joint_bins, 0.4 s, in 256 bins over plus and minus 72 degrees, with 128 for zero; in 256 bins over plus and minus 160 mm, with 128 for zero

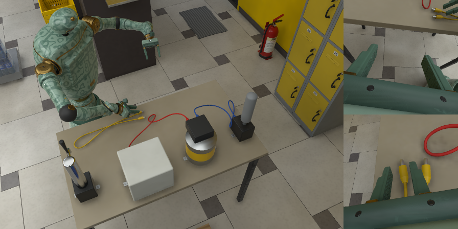R joints 93 39 -126 108 -6 -24 -76, 511 -73 55, 51 63 -58, 78 -63 0, 31. L joints 6 59 7 113 -103 72 -63, 471 318 171, 48 -66 -57, -81 -58 0, 78. Torso joints 312. Base. Camera 1220 -1109 1564, -25 56 -79, 93 37 -3

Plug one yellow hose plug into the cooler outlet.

116 124 134 116 119 132 129 67 128 128 128 128 128 128 128 180 128 128 128 128
